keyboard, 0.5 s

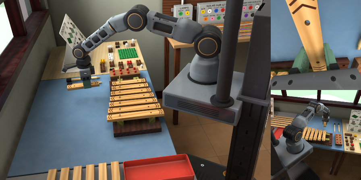R -288 714 1269, 0 100 -1, -20 1 98, 35. Base. Camera 805, -3 52 86, 100 5 0

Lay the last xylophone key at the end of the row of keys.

> d76 r12 w92 e3 x35
